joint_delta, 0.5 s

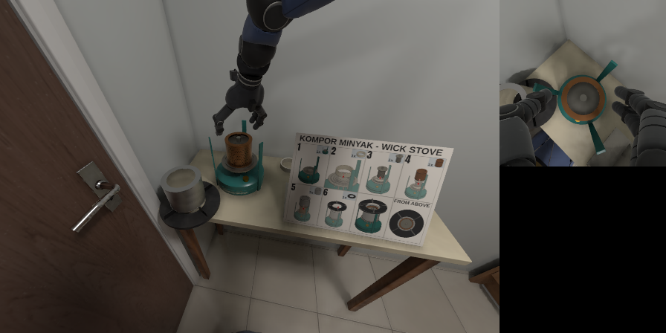R joints 143 15 -120 119 -42 13 -108, 673 123 255, 36 27 -89, 59 -81 0, 110, tips 0 -67 177, 15 66 178, -15 65 178. Torso joints 511. Base. Head 8 40. Camera 138 8 536, 76 10 -65, 13 -99 0

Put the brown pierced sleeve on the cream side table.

R467487480521516441508478t500514500i500487500m500487500 B500500500
